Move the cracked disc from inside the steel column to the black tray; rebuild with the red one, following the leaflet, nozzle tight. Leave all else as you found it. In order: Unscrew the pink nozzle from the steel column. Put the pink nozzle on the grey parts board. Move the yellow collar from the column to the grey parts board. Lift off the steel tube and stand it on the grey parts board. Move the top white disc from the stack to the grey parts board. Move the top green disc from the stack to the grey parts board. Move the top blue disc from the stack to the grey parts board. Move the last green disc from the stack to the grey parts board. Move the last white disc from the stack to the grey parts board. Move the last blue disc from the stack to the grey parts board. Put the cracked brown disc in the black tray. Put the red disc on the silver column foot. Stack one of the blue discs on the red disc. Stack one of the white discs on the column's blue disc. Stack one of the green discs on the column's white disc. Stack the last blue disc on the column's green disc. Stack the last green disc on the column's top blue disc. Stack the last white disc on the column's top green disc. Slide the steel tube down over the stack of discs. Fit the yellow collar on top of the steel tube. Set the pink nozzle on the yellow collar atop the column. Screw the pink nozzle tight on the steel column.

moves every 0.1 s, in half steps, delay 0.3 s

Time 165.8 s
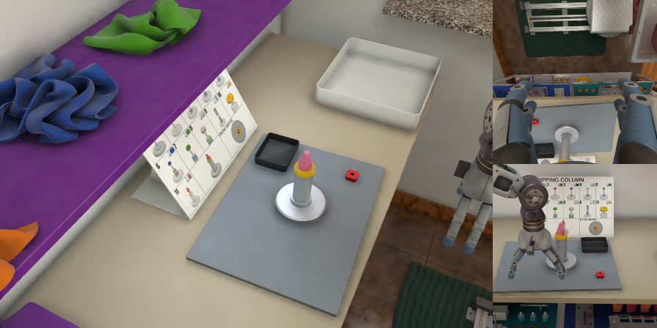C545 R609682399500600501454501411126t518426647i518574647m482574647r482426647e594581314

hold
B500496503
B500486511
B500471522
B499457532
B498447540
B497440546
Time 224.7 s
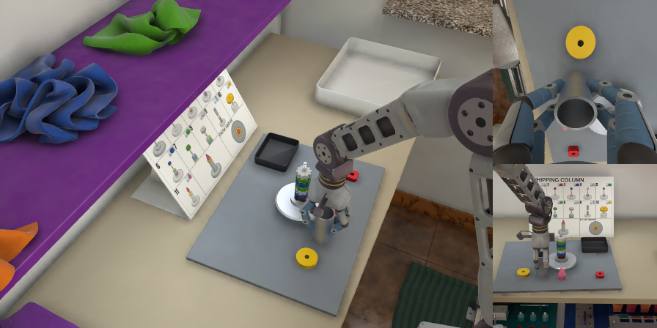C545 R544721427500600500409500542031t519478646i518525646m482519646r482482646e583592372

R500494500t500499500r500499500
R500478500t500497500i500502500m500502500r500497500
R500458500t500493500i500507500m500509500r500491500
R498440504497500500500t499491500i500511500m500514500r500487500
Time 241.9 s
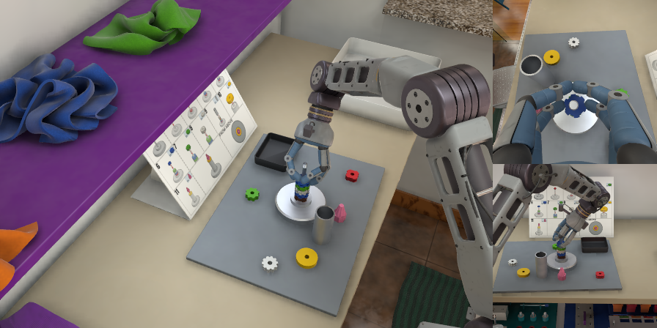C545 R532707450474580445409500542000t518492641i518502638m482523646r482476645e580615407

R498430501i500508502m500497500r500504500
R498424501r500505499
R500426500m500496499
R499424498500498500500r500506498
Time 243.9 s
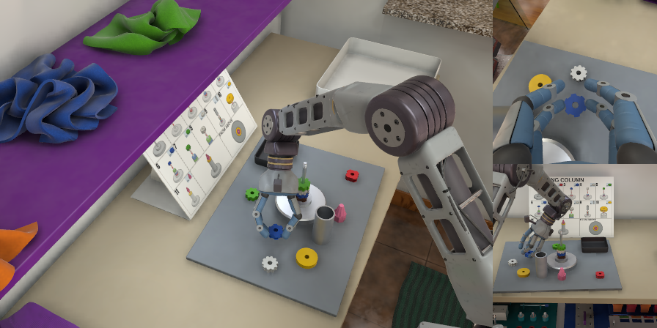C545 R515722420495579439400500509028t518478647i518522647m482525647r482476647e564615398

hold
R500500500m500488497
Rr500511497
Rt500498500i500502500m500490497r500509498
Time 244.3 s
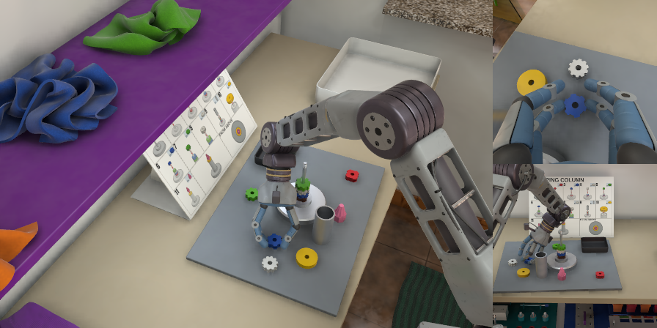C545 R514729420494579439400500509028t518478647i518522647m482524647r482476647e561619400

R500498500t500494500i500506500m500494498r500505498
Rt500491500i500509500m500498498r500501498
Rt500490500i500511500m500503499r500496499
Rt500489500i500511500m500509499r500490499
R500498500t500489500i500512500m500515500r500485500
R500496500t500489500i500512500m500518501r500483501
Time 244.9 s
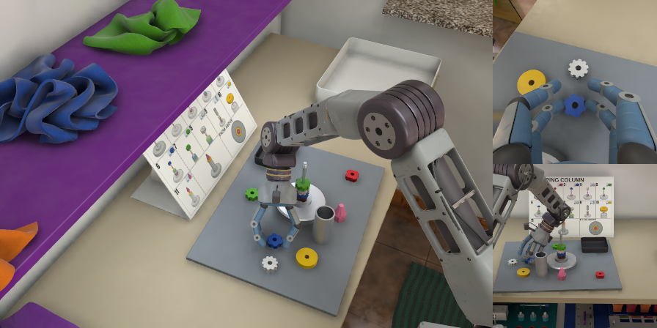C545 R514729420494579439400500509042t518470647i518529647m482525646r482475646e561619400

R501480502t500490500i500511500m500516501r500485501
R503460503
R509440514500504500500
R514430527500508500500
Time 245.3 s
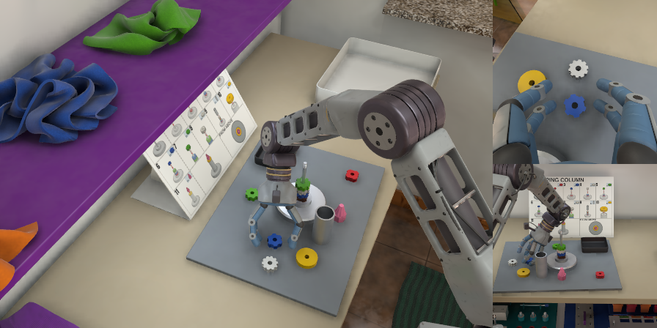C545 R514728420494579439400500509070t518457647i518543647m482541646r482458646e561619400

R523426541500512500500
R527426548500514500500
R532428554500518500500
R534428557500520500500
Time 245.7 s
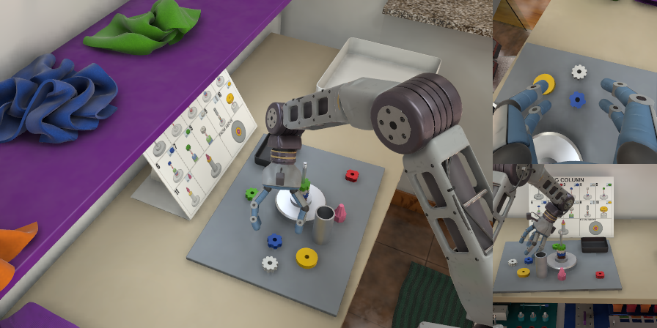C545 R516715423492580440401500513080t518452647i518548647m482548647r482452647e566614397

R535430562499520498500
R536432563499520498500
R536436563500520500500
R537442560500520500500
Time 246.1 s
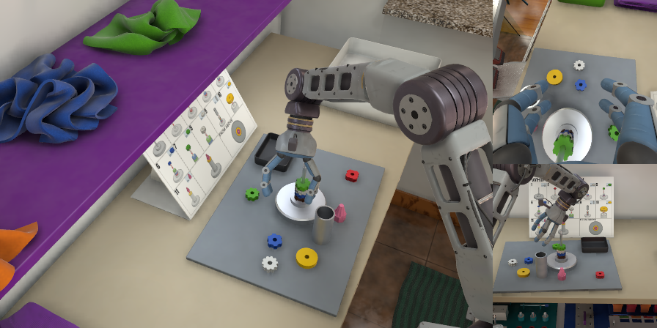C545 R523700435484580442404500526080t518452647i518548647m482548647r482452647e574610397

R527470545500514500500
R517500527500508500500
R506510511500504500500
hold
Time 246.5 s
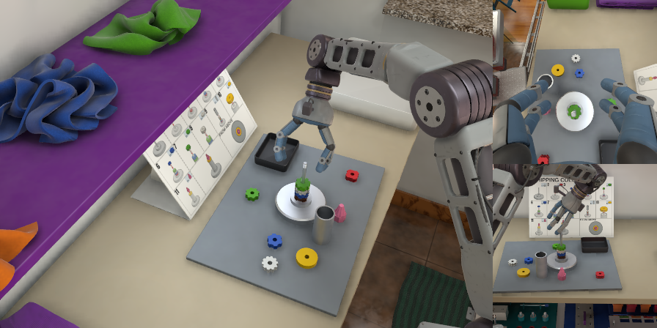C545 R531687448476580445408500540080t518452647i518548647m482548647r482452647e581609400

hold
hold
hold
R500530500t500504500i500497500m500497500r500504500
R500560500t500507500i500493500m500493500r500507500
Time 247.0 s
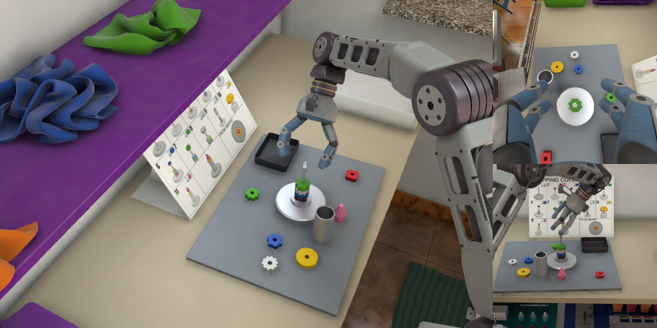C545 R532688450474580445409500542080t518452647i518548647m482548647r482452647e582610402

R500584500t500510500i500490500m500490500r500510500
R500588500t500510500i500489500m500489500r500511500
R500574500t500511500i500489500m500488500r500512500
R500550500t500511500i500488500m500488500r500512500
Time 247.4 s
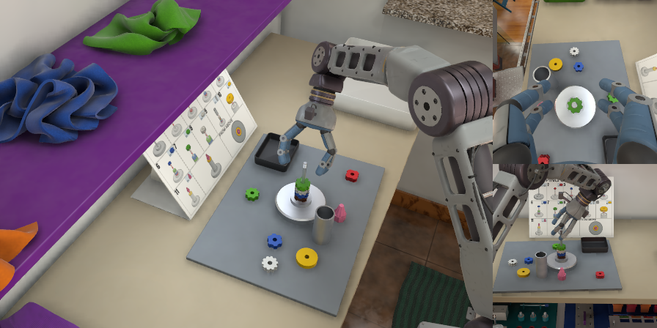C545 R532696450474580445409500542070t518457647i518544647m482544647r482456647e582611403

R500524500t500511500i500488500m500488500r500512500
Rt500504499i500495499m500495499r500505499
Rt500513496i500482495m500482495r500518495
Rt500522491i500469487m500469487r500531487
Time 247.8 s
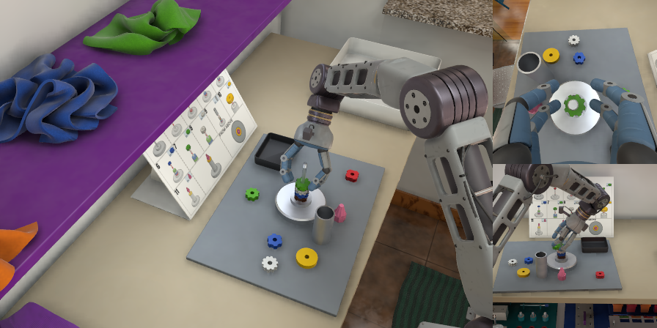C545 R532710450474580445409500542043t518471647i518530647m482530647r482470647e580616408

Rt500527488i500464482m500461481r500539481
R500496500t500514494i500479490m500466484r500535484
R500480500t500485507i500520509m500499501r500501501
R500458500
